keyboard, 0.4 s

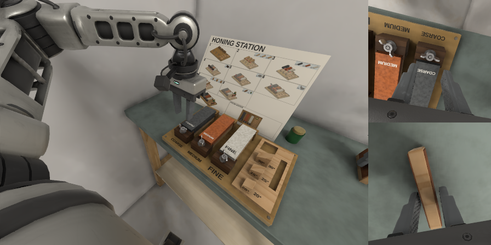R 538 354 198, 0 100 0, 77 0 -63, 29. L -2 258 322, 0 100 0, -73 0 69, 36. Base. Head 29 43. Camera 390, 0 68 73, 100 0 0

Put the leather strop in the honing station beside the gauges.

R> x29
